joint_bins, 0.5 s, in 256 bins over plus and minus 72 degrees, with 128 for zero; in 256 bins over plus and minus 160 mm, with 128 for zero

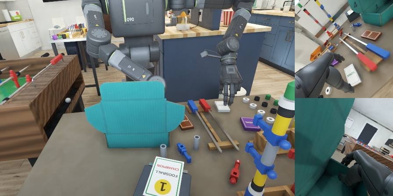R joints 66 -3 -104 45 37 -114 151, 532 -164 55, 20 -47 -86, -9 -88 46, 28, tips 15 25 125, 24 68 125, 6 68 125, -10 40 67, -22 39 59. L joints 85 71 -121 110 30 -29 65, 430 327 59, 2 -1 -100, -97 23 -2, 91, tips 15 6 125, 23 -100 126, 6 -100 125, -10 -40 66, -21 -39 60. Torso joints 330. Base. Camera 1067 -78 450, -87 9 -48, 13 99 -5

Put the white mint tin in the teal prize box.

145 161 127 187 139 133 125 117 128 123 128 128 133 127 128 134 127 128 128 128 128 128 128 116 123 132 120 116 133 138 214 127 125 128 128 131 128 128 132 128 128 129 128 127 128 128 128 128 128 128
